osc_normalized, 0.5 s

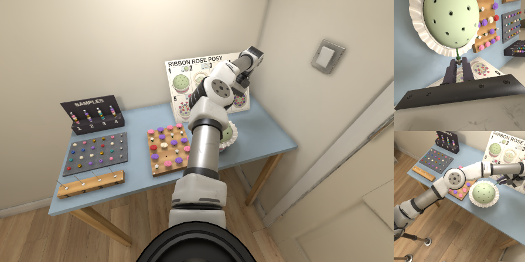R 842 -111 924, -27 51 -81, -14 81 56, 14. Base. Camera 250 -1 1379, 69 -1 -72, -1 -100 0

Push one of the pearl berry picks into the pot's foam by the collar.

[-0.099, 0.014, -0.045, 0.013, -0.013, -0.028, 0.79, 0.000, 0.000, 0.000]
